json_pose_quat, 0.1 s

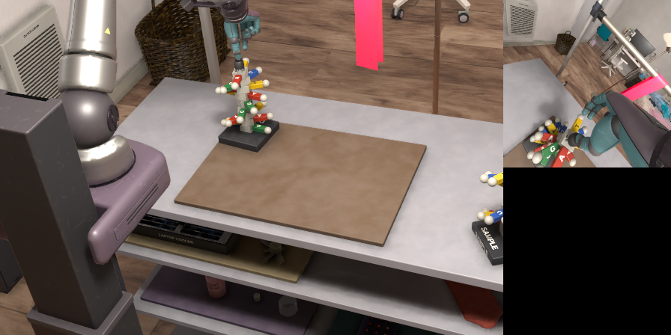R 646 0 251, -1 -1 -100, 95 30 -1, 37, tips 15 20 124, 24 71 125, 6 71 126, -10 41 66, -22 39 60. Base. Camera -837 -837 1176, 69 40 -60, 42 -90 -12
{"arm": {"position": [0.646, 0.000, 0.251], "rotation": [0.001, -0.590, -0.807, 0.005], "gripper": 0.037, "thumb": [0.015, 0.020, 0.124], "index": [0.024, 0.071, 0.125], "middle": [0.006, 0.071, 0.126], "ring": [-0.010, 0.041, 0.066], "little": [-0.022, 0.039, 0.060]}, "base": [0.000, 0.000, 0.000]}

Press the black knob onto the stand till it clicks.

{"arm": {"position": [0.645, 0.000, 0.235], "rotation": [-0.002, -0.589, -0.808, 0.000], "gripper": 0.022, "thumb": [0.014, 0.024, 0.124], "middle": [0.006, 0.072, 0.126], "ring": [-0.010, 0.041, 0.065], "little": [-0.021, 0.039, 0.059]}}
